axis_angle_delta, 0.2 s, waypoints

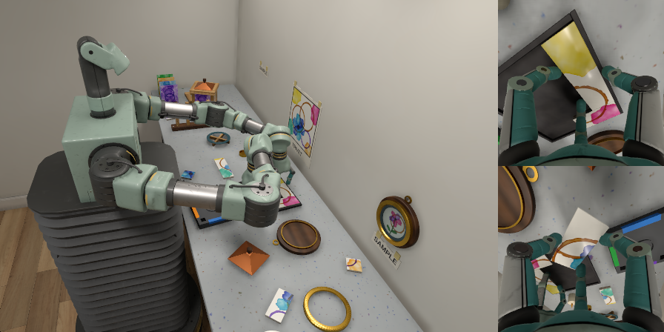R 465 -100 90, 0 0 -100, -68 73 0, 63, tips 0 -41 147, 34 20 147, -34 19 147. L 628 48 26, 11 1 -99, 99 10 11, 70, tips 0 44 147, 36 -21 146, -37 -21 147. Base. Camera 155 -910 876, 27 77 -59, 96 -29 6

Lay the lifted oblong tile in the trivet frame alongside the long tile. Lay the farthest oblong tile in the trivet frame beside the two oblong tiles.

right position: 0.0 0.0 0.0; rotation: -0.95 0.30 -0.02 0.1; gripper: 4.8; thumb: 0.0 0.8 -0.1; index: -0.2 -0.6 -0.1; middle: 0.2 -0.5 -0.1
left position: -0.5 -0.1 -0.1; gripper: 6.9; thumb: 0.0 0.1 0.0; index: 0.0 0.1 0.0; middle: 0.0 0.0 0.0
base: 0.0 0.0 0.0
